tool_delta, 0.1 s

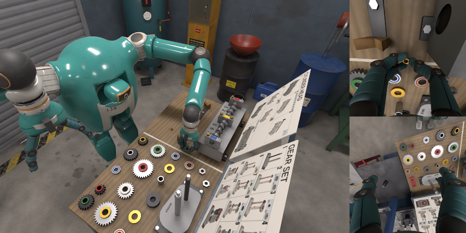R -290 424 314, 0 100 0, 69 0 72, 126, tips 0 -75 146, 12 74 147, -12 74 147. L 72 783 582, 0 100 0, 86 0 -52, 1, tips 0 10 145, 12 -9 146, -12 -8 146. Base. Camera 1629, 1 70 72, 100 -1 0

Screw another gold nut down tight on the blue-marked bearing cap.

R500500500 L500500464500500500499t500494497i500504498m500505498 B500500500
